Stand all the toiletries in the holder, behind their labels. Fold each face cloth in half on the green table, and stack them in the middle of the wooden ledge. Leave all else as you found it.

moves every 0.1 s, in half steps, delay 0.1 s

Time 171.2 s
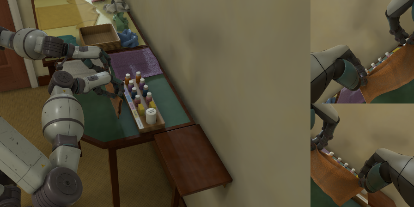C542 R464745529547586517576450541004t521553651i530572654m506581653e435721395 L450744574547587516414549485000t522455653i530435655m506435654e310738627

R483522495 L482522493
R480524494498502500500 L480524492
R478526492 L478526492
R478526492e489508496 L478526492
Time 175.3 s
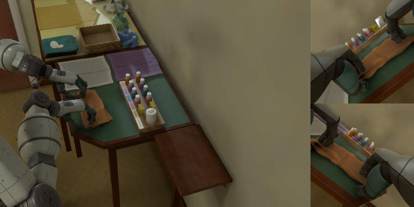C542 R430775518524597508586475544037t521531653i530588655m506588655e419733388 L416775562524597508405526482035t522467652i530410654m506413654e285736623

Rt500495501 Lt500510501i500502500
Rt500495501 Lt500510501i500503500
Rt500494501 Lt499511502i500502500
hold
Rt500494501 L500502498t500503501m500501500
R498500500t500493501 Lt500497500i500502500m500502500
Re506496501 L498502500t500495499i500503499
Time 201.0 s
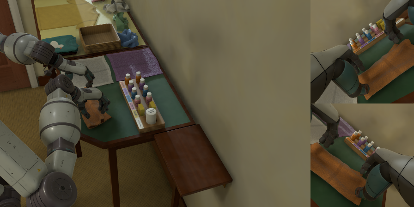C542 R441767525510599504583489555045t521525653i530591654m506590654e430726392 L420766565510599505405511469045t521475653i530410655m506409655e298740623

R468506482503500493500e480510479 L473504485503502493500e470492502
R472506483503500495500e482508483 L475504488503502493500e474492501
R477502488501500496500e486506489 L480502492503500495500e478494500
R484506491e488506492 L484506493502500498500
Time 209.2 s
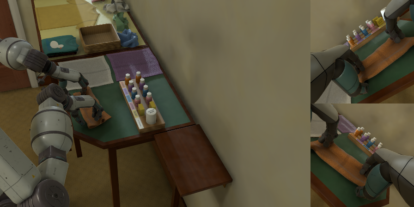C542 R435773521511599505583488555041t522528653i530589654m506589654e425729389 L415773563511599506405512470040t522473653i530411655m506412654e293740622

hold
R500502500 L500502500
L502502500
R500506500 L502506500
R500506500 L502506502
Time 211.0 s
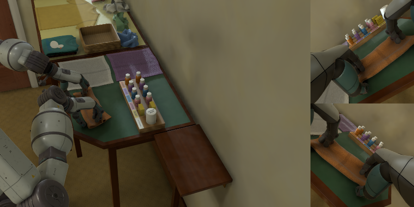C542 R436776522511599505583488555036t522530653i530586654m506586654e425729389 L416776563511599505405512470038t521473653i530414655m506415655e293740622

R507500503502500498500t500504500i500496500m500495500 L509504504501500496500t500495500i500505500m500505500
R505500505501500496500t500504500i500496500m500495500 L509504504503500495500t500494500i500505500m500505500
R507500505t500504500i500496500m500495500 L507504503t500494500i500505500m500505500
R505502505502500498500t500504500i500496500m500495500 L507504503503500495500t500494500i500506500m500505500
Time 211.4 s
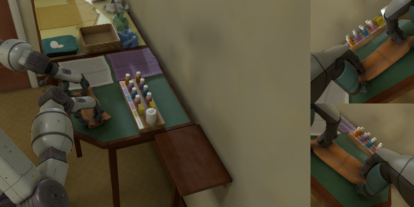C542 R437776523514599506582485555025t522535653i530581654m506580654e425729389 L418775564513599507406514471029t521470654i530420655m506421654e293741622

R507500503501500496500t500504500i500496500m500495500 L509506504t501492500i500506500m500505500
R505500503503500495500t500504500i500496500m500495500 L507506503503500493500t500493500i500506500m500505500
R505500503503500493500t500504500i500496500m500495500 L509506504503500493500t501491499i500506500m500505500
R505502503503500493500t499504500i500496500m500495500 L507506503504500491500t500490499i500506500m500505500
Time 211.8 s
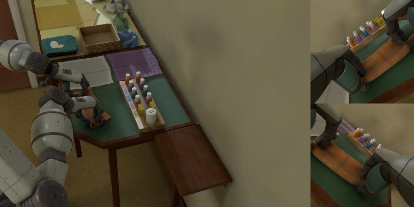C542 R438776523517598508582482554014t522540653i530576654m506574654e424730389 L419775564516598508406518471018t521466654i530428655m506427655e293741621

R505502503503500493500t499505500i500496500m500495500 L509506502504500491500t501491499i500506500m500505500
R505502503503500493500t499505500i500496500m500495500 L504504501504500491500t500493500i500506500m500505500
R504500501503500495500t500506500i500495500m500495500 L507506503t500492499i500507499m500506499
R505500503t500506500i500495500m500494500 L507504503t500493499i500507499m500506500
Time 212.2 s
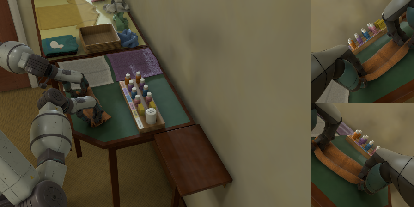C542 R439776524521597509581478554007t522544654i529572655m506569655e423731389 L420775564520597510407523471006t521460654i530433655m506433655e291741620

R505500503502500498500t500507499i500495500m500494499 L507506503502498498500t500491499m500505500
R505502503t499502499i500494500m500493499 L505504503t500495499i500503499m501500500
Ri500493500m501493499 Lt500487497i500507498m501502499
Ri500491499 L504506501t501480494i499512495m501505497
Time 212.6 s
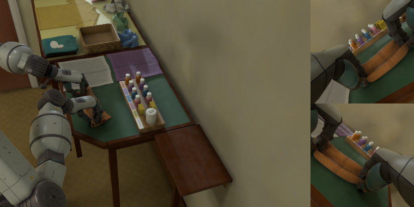C542 R440776524522597510581476554003t522543654i530568656m505565656e423731389 L421775565521597511407524471002t522458655i530436655m506436655e291742620

Rt500509498i500494498m501496498 L504504501t502476492i499516494m500508497
Rt500517495i500491496m500494496 Lm500507497
Rt501524493i499488495m500492495
Rt501526492i499488495
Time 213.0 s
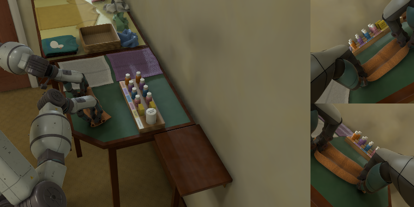C542 R440776524522597510581476554001t522542655i530564655m505564656e423731389 L421775565521597511407524471000t522458655i530437655m506438654e291742619

Ri499488495m501492496
Rt501526492i500488495
hold
Ri500487495m501491496
hold
R502500502
L502502502
R502496502 L502498502e503494507
R502490502t501527491 L504492501500502498500
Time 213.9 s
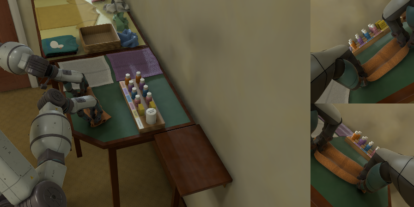C542 R440776524522597510581476554000t523543655i531563655m505562655e423731389 L421775565521597511407524471000t522458655i530438655m506438654e291742619

R504484501 L505484503
R504482501500502500500e511492504 L504482501
R504478501 L507476503
R507476503 L509476502500502500500
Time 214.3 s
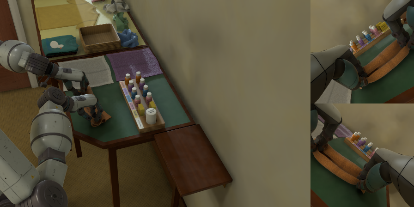C542 R441772525522597510581476553000t523543655i531563655m505562655e425729390 L422772565522597511407524472000t522458655i530437655m506438654e293740621

R507476503 L509474504500502498500
R509474504502502498500 L511474504500502498500
R509474504503502495500 L511474506501502496500
R509476502501502496500 L513476506503502495500
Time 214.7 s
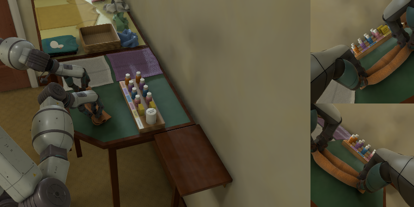C542 R442768525522597510581476553000t523543655i531563655m505562655e426729391 L424768566523597510407525473000t522458655i530437655m506438654e294740622

R509476502501502496500 L511476506501502496500
R509476504501502496500e512494508 L513476504501502496500
R511478506501502496500 L513476506
R511478506502502498500 L515478505502502498500
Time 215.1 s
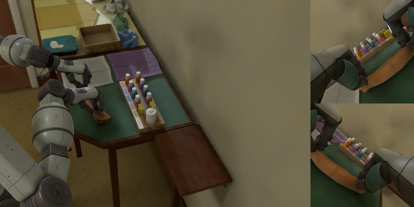C542 R444762526526596511581472551000t523543655i531563655m505562655e428728392 L426762567527596511408529474000t522458655i530437655m506438654e297739624

R513478504502502498500 L516478507502502498500t501476492
R513476504501502496500 L515478505501502496500
R513476504501502496500 L515478505503502495500e512492512
R511478506503502495500 L515478505503504493500
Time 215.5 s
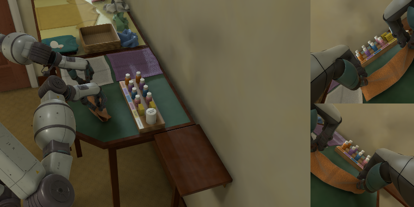C542 R446759527528595512581470550000t523543655i531563655m505562655e429727393 L429758568528595512408530476000t522458655i530437655m506438654e299739625

R513478506503502493500 L518478507503504493500
R513480504503502493500 L517480505501502494500
R513478504503502493500 L517480505503502493500
R515480503503502493500e509494506 L517480505503502493500
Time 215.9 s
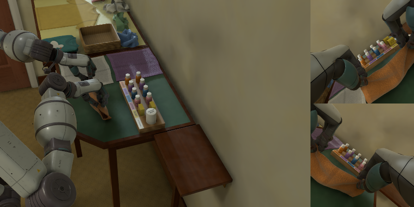C542 R449754528532594513581466548000t523543655i531563655m505562655e430727394 L433754569533594513409535478000t522458655i530437655m506438654e301737627

R515480505503504493500e512494508 L518480507503502493500
R515480505503504493500 L520482506501502494500
R515480505503502493500 L520482506503504493500
R515482503502502491500 L517482505503504493500
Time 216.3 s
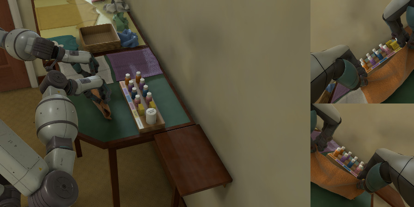C542 R453749529536592514580461545000t523543655i531563655m505562655e432726396 L437749570537592514410539480000t522458654i530437655m506438654e304737627

R517482503502504491500 L517482505503504493500
R515482503503504493500 L519482504503502493500
R517482505503502493500 L522482506503502493500
R519482504503502493500 L521482504503502493500
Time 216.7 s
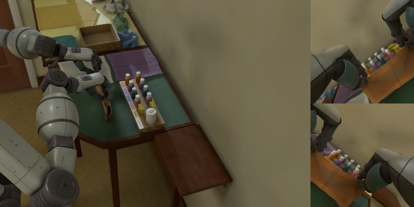C542 R456746530541590515579457543000t522543655i531563655m505562655e432726397 L440746571541590515411543483000t522457654i530437655m506438654e305736628

R519484504501502494500 L519484504501502494500
R517484505501502494500 L519486504501502494500
R515486503501500494500 L517488505501500494500
R513488504503500495500 L515490505503500495500
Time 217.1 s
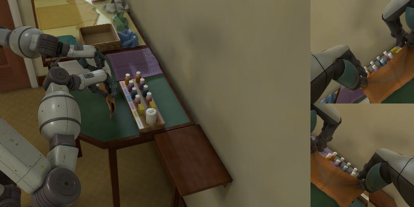C542 R460742531545588515578453542000t522543655i531563655m505562655e434725398 L445742572545588515413547485000t522457654i530437655m506438654e308737628

R511492502 L511492502e507496505
R506496501502500498500 L507494503502502498500e503494507
R504498501 L504496501e501496504
Le498500500
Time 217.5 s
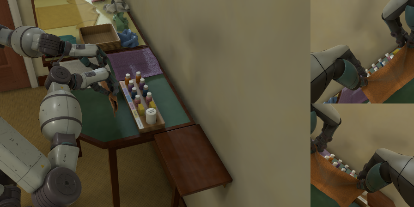C542 R462740531547587516577451541000t522543655i531563655m505562655e434725397 L447741573547587516414549485000t522457654i530437655m506438654e309736628

L502498500500500498500
hold
hold
hold
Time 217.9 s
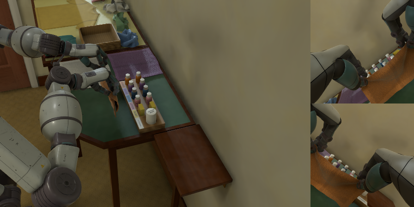C542 R462741531547587516577451541000t522543655i531563655m505562655e434725397 L448741573548587516414550485000t522457654i530437655m506438654e309736628

hold
hold
hold
hold
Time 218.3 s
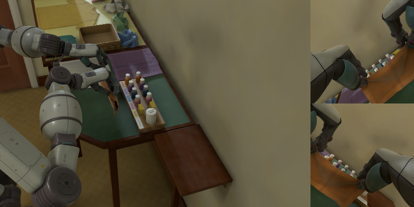C542 R462741531547587516577451541000t522543655i531563655m505562655e434725397 L448741573548586516415550485000t522457654i530437655m506438654e309736628

hold
hold
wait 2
R480500494e500500498 L480500494
R463500487e495506495 L463500487
